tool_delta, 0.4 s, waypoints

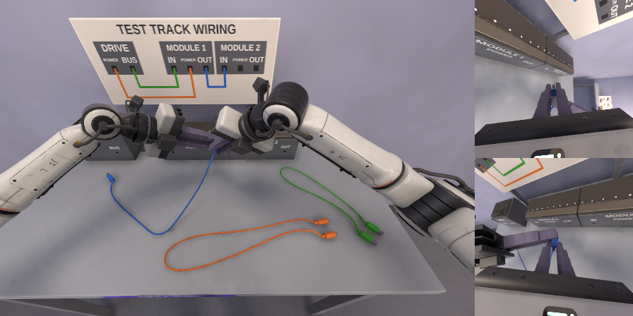R -57 335 375, -52 73 44, 84 54 7, 15. L -70 333 404, 74 53 41, 53 -84 13, 13. Base. Head 3 45. Camera 499, 0 70 71, 100 0 0

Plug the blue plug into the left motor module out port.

R500500500500500500485 L500500499500500500515 B500500500 E501500
